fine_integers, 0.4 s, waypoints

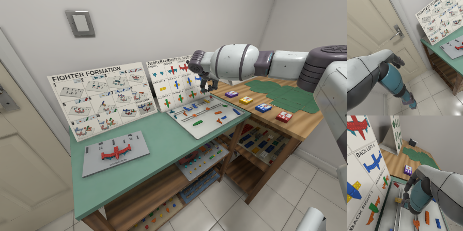R 774 -663 78, 11 -9 -99, -17 -98 7, 0, tips 24 45 133, 27 71 136, 9 54 93. L 541 346 244, 0 0 -100, -100 0 0, 119, tips 22 14 152, 30 -130 154, 6 -130 154. Base. Head -34 36. Camera 250 -49 449, 68 -45 -58, -55 -83 0
77356,-66253,7757,30468,-2606,1857,0,2434,4524,13319,2728,7074,13569,872,5422,9317,54066,34550,24374,22213,-22206,-2,11900,2155,1359,15193,2991,-12960,15360,582,-13012,15448,0,0,0,-5872,6234

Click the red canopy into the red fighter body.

78206,-70602,6656,29771,-6107,1848,44,2439,4488,13352,2726,7080,13576,872,5424,9330,54075,34539,24391,22207,-22204,1,11900,2155,1359,15193,2991,-12959,15360,582,-13012,15448,-3,16,1,-5847,6237
